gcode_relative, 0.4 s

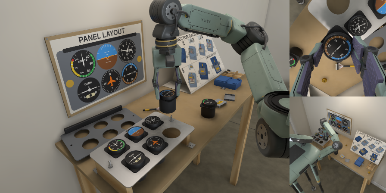R 556 79 180, 1 -1 -100, 70 71 -1, 53. Base. Camera 198 537 459, 64 -63 -45, -72 -68 -7

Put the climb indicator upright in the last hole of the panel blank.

G91 G1 X-44.9 Y45.6 Z-20.8 A0.0 B-0.2 C-4.0 S43.9
